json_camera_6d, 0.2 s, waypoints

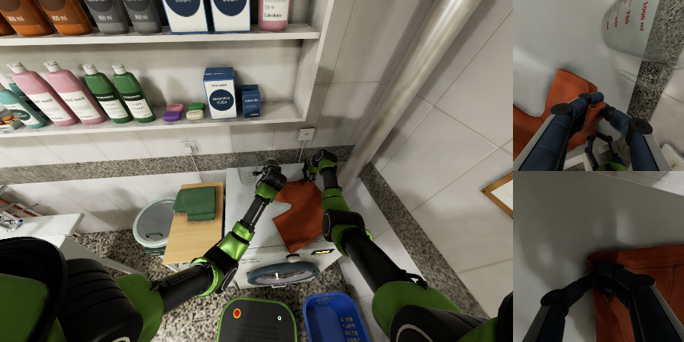R 293 46 995, 0 67 74, 38 68 -62, 0, tips 0 -7 145, 12 7 145, -12 6 146. L 76 32 869, 8 30 95, -8 -95 31, 0, tips 0 1 144, 12 -1 147, -12 -6 147. Base. Head 5 48. Camera 1666, 0 -67 -75
{"right": {"position": [0.293, 0.046, 0.995], "rotation": [0.923, -0.285, 0.258, 0.385, 0.682, -0.622], "gripper": 0.000, "thumb": [0.000, -0.007, 0.145], "index": [0.012, 0.007, 0.145], "middle": [-0.012, 0.006, 0.146]}, "left": {"position": [0.076, 0.032, 0.869], "rotation": [-0.993, 0.104, 0.054, -0.083, -0.948, 0.306], "gripper": 0.000, "thumb": [0.000, 0.001, 0.144], "index": [0.012, -0.001, 0.147], "middle": [-0.012, -0.006, 0.147]}, "base": [0.000, 0.000, 0.000], "head": [0.086, 0.839]}

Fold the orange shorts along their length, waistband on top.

{"right": {"position": [0.294, 0.042, 0.989], "rotation": [0.923, -0.284, 0.260, 0.385, 0.681, -0.622], "gripper": 0.000, "thumb": [0.000, 0.025, 0.124], "index": [0.012, -0.015, 0.133], "middle": [-0.012, -0.019, 0.132]}, "left": {"position": [0.073, 0.031, 0.867], "rotation": [-0.993, 0.114, 0.033, -0.100, -0.950, 0.297], "gripper": 0.000, "thumb": [0.000, -0.027, 0.124], "index": [0.012, 0.025, 0.131], "middle": [-0.012, 0.021, 0.131]}, "base": [0.000, 0.000, 0.000], "head": [0.085, 0.839]}
